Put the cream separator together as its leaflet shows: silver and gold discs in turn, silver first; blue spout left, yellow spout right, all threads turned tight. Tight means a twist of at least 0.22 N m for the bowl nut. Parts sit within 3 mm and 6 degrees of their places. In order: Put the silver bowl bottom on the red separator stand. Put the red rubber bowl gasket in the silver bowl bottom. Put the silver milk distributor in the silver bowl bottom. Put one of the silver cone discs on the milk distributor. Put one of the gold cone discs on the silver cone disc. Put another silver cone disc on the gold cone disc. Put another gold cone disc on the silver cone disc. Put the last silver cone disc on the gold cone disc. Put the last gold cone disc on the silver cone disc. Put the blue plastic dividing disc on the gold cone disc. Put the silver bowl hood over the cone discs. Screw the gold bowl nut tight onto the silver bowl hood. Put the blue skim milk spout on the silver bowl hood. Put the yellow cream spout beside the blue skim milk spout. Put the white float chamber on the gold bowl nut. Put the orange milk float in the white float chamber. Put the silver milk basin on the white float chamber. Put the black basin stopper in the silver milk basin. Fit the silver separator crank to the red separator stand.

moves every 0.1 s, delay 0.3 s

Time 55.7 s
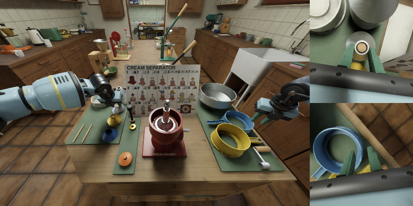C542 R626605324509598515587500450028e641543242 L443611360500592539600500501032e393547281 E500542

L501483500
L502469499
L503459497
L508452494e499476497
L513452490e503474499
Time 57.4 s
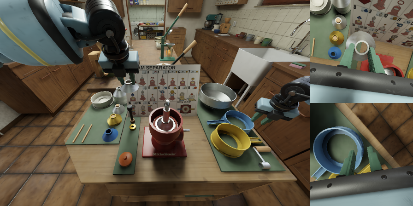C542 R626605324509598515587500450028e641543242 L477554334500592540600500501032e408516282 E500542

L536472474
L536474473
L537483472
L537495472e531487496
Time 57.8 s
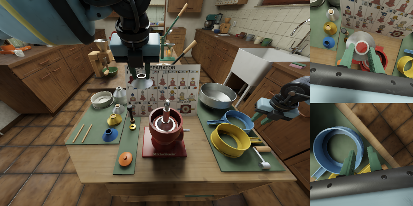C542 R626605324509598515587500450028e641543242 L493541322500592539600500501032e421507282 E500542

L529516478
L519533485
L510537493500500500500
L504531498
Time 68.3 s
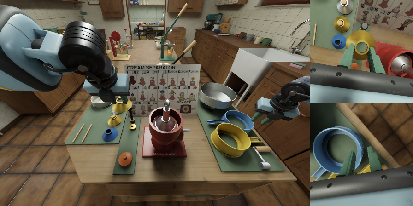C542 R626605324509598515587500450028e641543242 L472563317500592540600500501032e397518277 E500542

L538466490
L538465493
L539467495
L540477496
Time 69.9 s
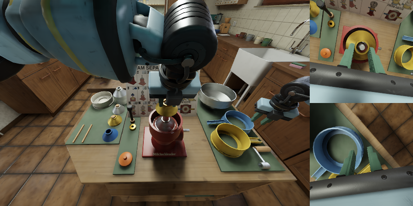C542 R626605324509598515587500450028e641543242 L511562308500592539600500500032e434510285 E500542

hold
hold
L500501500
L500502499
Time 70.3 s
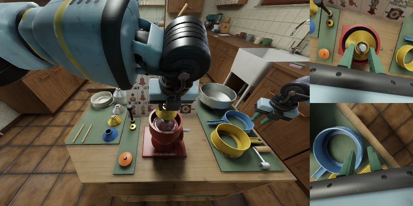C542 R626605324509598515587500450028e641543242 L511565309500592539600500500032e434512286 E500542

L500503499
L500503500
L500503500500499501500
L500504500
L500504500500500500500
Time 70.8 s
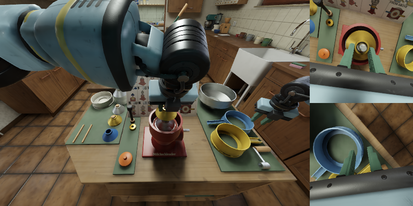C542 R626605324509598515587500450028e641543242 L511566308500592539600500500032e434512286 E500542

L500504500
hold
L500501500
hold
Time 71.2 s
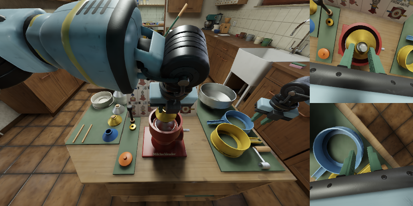C542 R626605324509598515587500450028e641543242 L511567308499592539600500501032e435513286 E500542

hold
L500510500
L500520500
L500525500
L500523500
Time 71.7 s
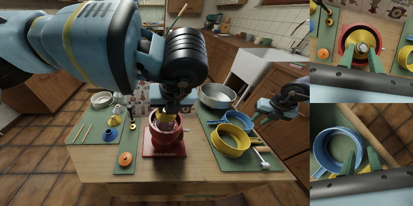C542 R626605324509598515587500450028e641543242 L511568308499592539600500501032e435514287 E500542

L500517500
L500510500
hold
hold
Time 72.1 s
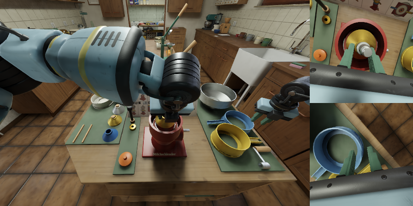C542 R626605324509598515587500450028e641543242 L511578308499592539600500501032e435518289 E500542

L499503500500500500514
hold
L500501500
hold
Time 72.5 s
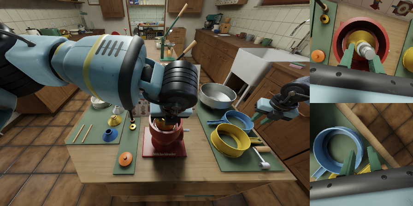C542 R626605324509598515587500450028e641543242 L511579309500592539600500501033e435519289 E500542

L500498500
L500493500
L500486500e499490496
L500474500
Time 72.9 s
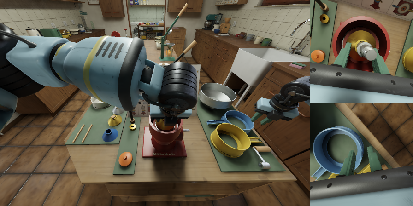C542 R626605324509598515587500450028e641543242 L511580308500592539600500501046e435519289 E500542

L500463500
L500454500
L499451500
L497452502
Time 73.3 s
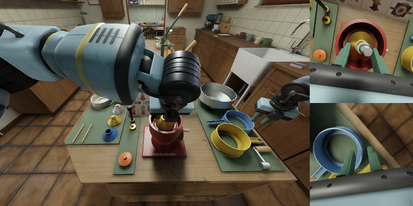C542 R626605324509598515587500450028e641543242 L511571308500592539600500501046e434513286 E500542

L494459506
L484480513499500500500
L474502520
L468518525e471511502
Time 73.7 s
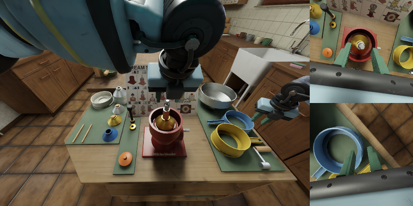C542 R626605324509598515587500450028e641543242 L510550309500592539600500501046e433505282 E500542

L466525526
L465527526
L465528527
L464528527
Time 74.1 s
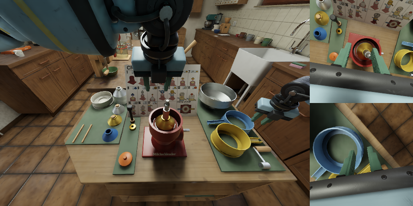C542 R626605324509598515587500450028e641543242 L498552318500592539600500501046e422509283 E500542

L464528527
L465528527
L465528527
L465528526
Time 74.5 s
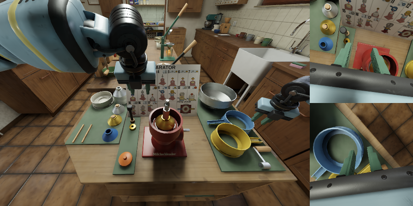C542 R626605324509598515587500450028e641543242 L483564330500592539600500501046e409519283 E500542

L465527526
L465527527e483515495
L465528527e486515496
L465528527e488517497
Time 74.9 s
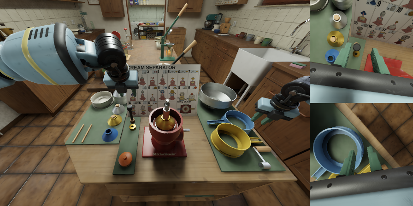C542 R626605324509598515587500450028e641543242 L467577342499592539600500501046e400528282 E500542

L466529526e490517497
L471532522500500499500
L477534517
L486529510
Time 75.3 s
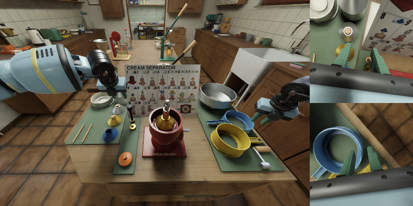C542 R626605324509598515587500450028e641543242 L452589354499592539600500501046e395535281 E500542

L494520505
L499513502
L500509500
L500505499
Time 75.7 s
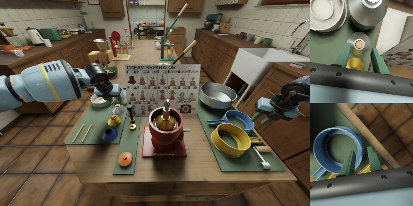C542 R626605324509598515587500450028e641543242 L443602360500592538600499501046e394542281 E500542

hold
hold
hold
L500510501
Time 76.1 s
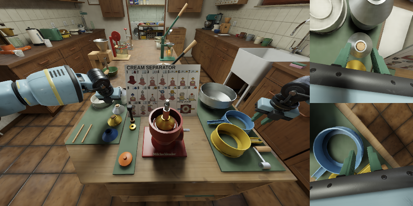C542 R626605324509598515587500450028e641543242 L443606360500592539600500501046e393543281 E500542

L499519501501499500500
L499518500
L500511499
L501505500
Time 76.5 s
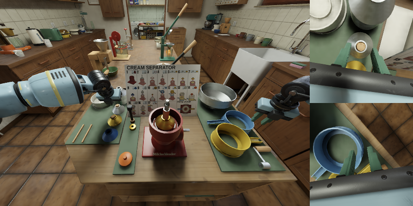C542 R626605324509598515587500450028e641543242 L442610360500592539600500502046e394545281 E500542

hold
hold
L500500499500500500494
hold
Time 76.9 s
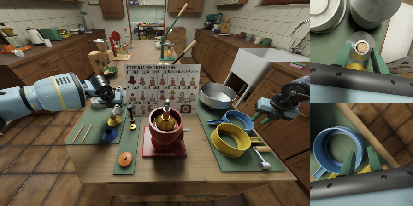C542 R626605324509598515587500450028e641543242 L443613360500592540600500502046e394547281 E500542

L500500500500500501494
hold
L500500500500500500494
hold
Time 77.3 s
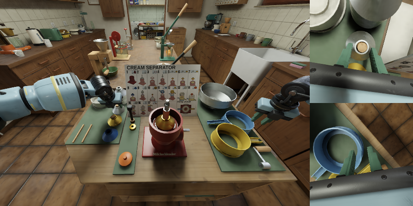C542 R626605324509598515587500450028e641543242 L443613360499592540600500502035e394547282 E500542

L500500500500500500494
hold
L500500500500500500494
hold
hold
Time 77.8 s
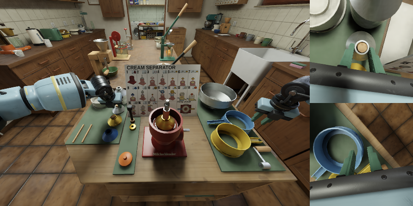C542 R626605324509598515587500450028e641543242 L443613360499592540600500502032e394547282 E500542

L500492500
L500482500
L502469499e498483498
L503458497e498478497
L507452492e498476496
L512451487e499475496
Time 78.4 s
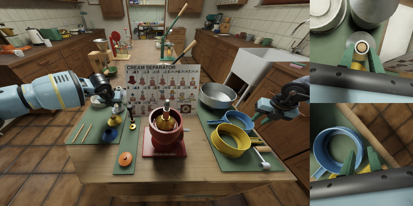C542 R626605324509598515587500450028e641543242 L443607360499592540600500502032e393543281 E500542

L516456481e500478496
L521457477e502476496
L525463472e505479498
L528468469e506480498
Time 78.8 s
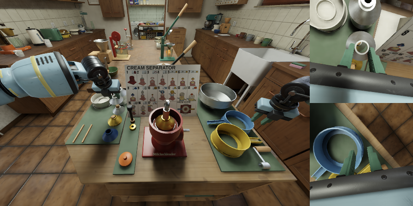C542 R626605324509598515587500450028e641543242 L447587356499592540600500502032e393533279 E500542

L530471467499501500500e508481499
L532473467
L533473468
L533472469
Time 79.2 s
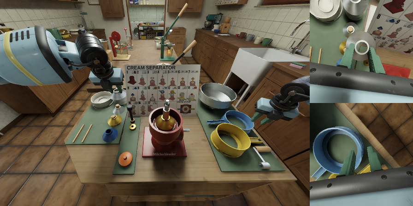C542 R626605324509598515587500450028e641543242 L458571343499592540600500502032e395523278 E500542

L534471470
L535471472
L536470475
L537469477e532475499
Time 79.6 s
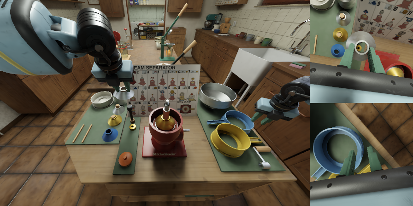C542 R626605324509598515587500450028e641543242 L472559329500592539600500501032e403515279 E500542

L538468480
L539470482
L541477483500500500500
L540489484
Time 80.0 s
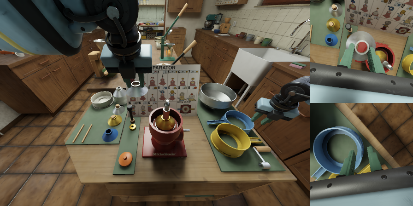C542 R626605324509598515587500450028e641543242 L489545318500592539600500501032e417505279 E500542

L533511487
L522530491
L511536496
L504532499
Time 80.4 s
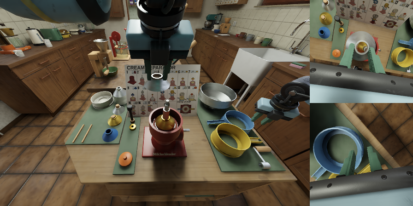C542 R626605324509598515587500450028e641543242 L506538310499592539600500501032e432500279 E500542

L501529499
L500526499
L500524500
L500521500e500505503
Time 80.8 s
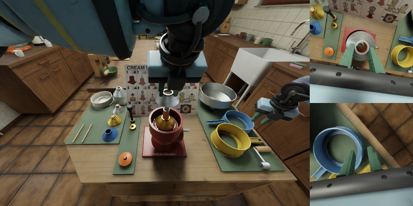C542 R626605324509598515587500450028e641543242 L511552308499592539600500501032e434506283 E500542

L500515500
L500509500
L500505500
hold
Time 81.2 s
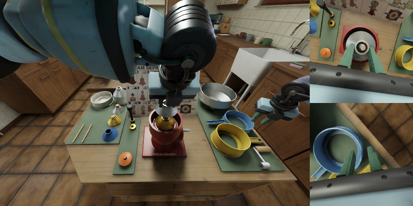C542 R626605324509598515587500450028e641543242 L511563308499592539600500501032e434509284 E500542

hold
L500502500
L501504500
L501505500
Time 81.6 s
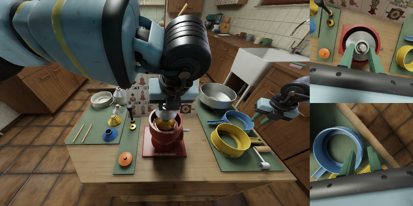C542 R626605324509598515587500450028e641543242 L511564309500592539600500501032e434509285 E500542

L500504500501501500500
L500504500
L500503500500500500500
L500502500
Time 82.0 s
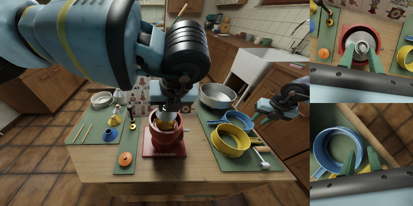C542 R626605324509598515587500450028e641543242 L511566308500592539600500500032e435510285 E500542

hold
hold
hold
L500509500
